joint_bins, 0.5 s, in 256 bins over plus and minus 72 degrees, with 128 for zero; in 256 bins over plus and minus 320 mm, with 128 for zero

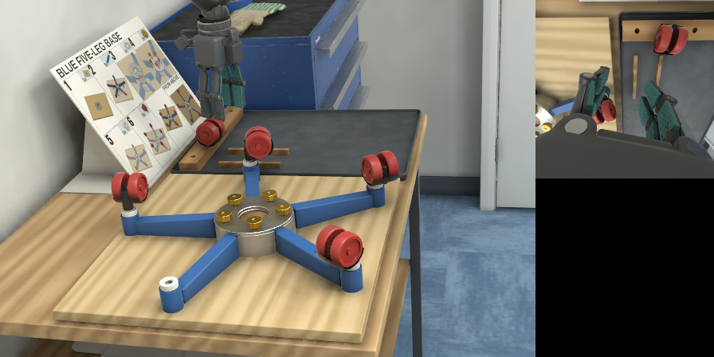R joints 123 39 35 87 -62 -62 -127, 841 -357 158, 3 -3 -100, -40 -92 2, 59. Torso joints 625. Base. Camera 481 1058 657, 18 -89 -42, -98 -15 -10

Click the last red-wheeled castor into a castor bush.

115 132 133 105 130 126 84 133 128 128 128 128
